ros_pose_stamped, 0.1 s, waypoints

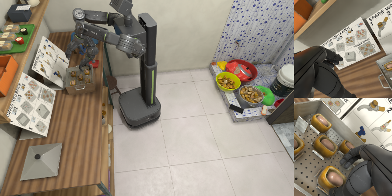R 455 -52 107, 1 0 -100, 98 -21 1, 50, tips 12 8 104, 20 71 105, 6 70 105, -9 34 55, -18 33 50. L 487 143 436, 0 0 -100, -100 0 0, 81, tips 13 10 103, 18 -89 104, 3 -90 105, -11 -90 102, -24 -88 86. Base. Camera 476 1242 1266, -25 -55 -80, -91 42 0
right_pose: {position: {x: 0.4549, y: -0.0523, z: 0.1072}, orientation: {x: 0.778, y: 0.628, z: 0.004, w: 0.004}}
right_gripper: {position: 0.0497}
right_thumb: {thumb_x: 0.0123, thumb_y: 0.0082, thumb_z: 0.1045}
right_index: {index_x: 0.0199, index_y: 0.0707, index_z: 0.1048}
right_middle: {middle_x: 0.0055, middle_y: 0.0702, middle_z: 0.1051}
right_ring: {ring_x: -0.0086, ring_y: 0.0338, ring_z: 0.0551}
right_little: {little_x: -0.0177, little_y: 0.0328, little_z: 0.0499}
left_pose: {position: {x: 0.4873, y: 0.1427, z: 0.4361}, orientation: {x: 0.707, y: -0.707, z: -0.001, w: 0.001}}
left_gripper: {position: 0.0806}
left_thumb: {thumb_x: 0.0126, thumb_y: 0.0103, thumb_z: 0.1033}
left_index: {index_x: 0.0177, index_y: -0.0890, index_z: 0.1043}
left_middle: {middle_x: 0.0033, middle_y: -0.0895, middle_z: 0.1053}
left_ring: {ring_x: -0.0105, ring_y: -0.0901, ring_z: 0.1021}
left_little: {little_x: -0.0237, little_y: -0.0879, little_z: 0.0857}
base: {forward: 0.0000, left: 0.0000, turn_left: 0.000}

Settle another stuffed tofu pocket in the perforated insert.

right_pose: {position: {x: 0.4536, y: -0.0517, z: 0.0886}, orientation: {x: 0.778, y: 0.628, z: 0.006, w: 0.007}}
right_gripper: {position: 0.0494}
right_thumb: {thumb_x: 0.0123, thumb_y: 0.0075, thumb_z: 0.1045}
right_index: {index_x: 0.0199, index_y: 0.0709, index_z: 0.1048}
right_middle: {middle_x: 0.0055, middle_y: 0.0704, middle_z: 0.1051}
right_ring: {ring_x: -0.0087, ring_y: 0.0337, ring_z: 0.0552}
right_little: {little_x: -0.0181, little_y: 0.0328, little_z: 0.0496}
left_pose: {position: {x: 0.4874, y: 0.1422, z: 0.4360}, orientation: {x: 0.707, y: -0.707, z: -0.001, w: 0.000}}
base: {forward: 0.0001, left: -0.0003, turn_left: 0.001}
